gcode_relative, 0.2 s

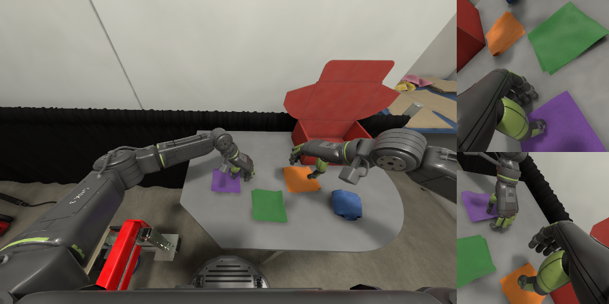R 388 -238 963, 8 5 -100, 81 57 10, 50, tips 15 14 125, 21 79 125, 4 79 125, -13 80 122, -28 81 110. L 457 -52 800, -1 14 -99, 2 99 14, 36, tips 14 -21 124, 21 -72 125, 4 -73 125, -13 -73 122, -28 -75 109. Base. Head 0 48. Camera 101 -2 1361, 67 0 -74, 0 -100 0

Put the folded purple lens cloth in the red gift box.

T1 G91 G1 X0.0 Y0.0 Z0.0 A0.0 B0.0 C0.0 S49.4
T2 G91 G1 X0.0 Y0.2 Z-2.3 A0.0 B0.0 C0.0 S36.8
